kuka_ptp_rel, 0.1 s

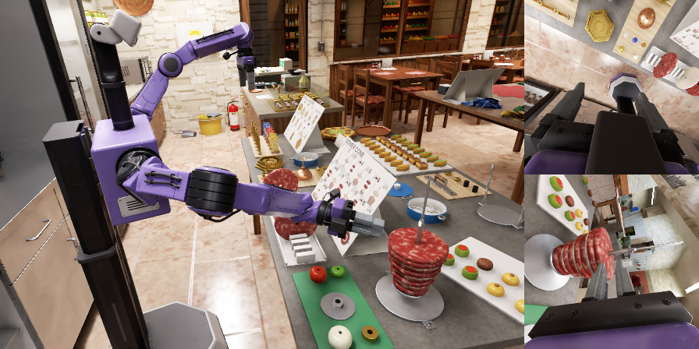R joints 123 65 30 105 -20 88 7, 603 -531 203, 70 -71 -13, 7 -11 99, 19. L joints 146 11 7 44 32 -127 43, 577 317 457, 0 0 -100, 0 -100 0, 94. Torso joints 696. Base. Camera 85 -1065 693, 33 85 -42, 92 -39 -6

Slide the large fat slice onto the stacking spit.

R: PTP_REL {A1 1.16, A2 -0.45, A3 1.40, A4 2.01, A5 3.51, A6 2.17, A7 -0.88}
L: PTP_REL {A1 0.08, A2 0.00, A3 -0.01, A4 0.09, A5 -0.02, A6 0.04, A7 -0.01}
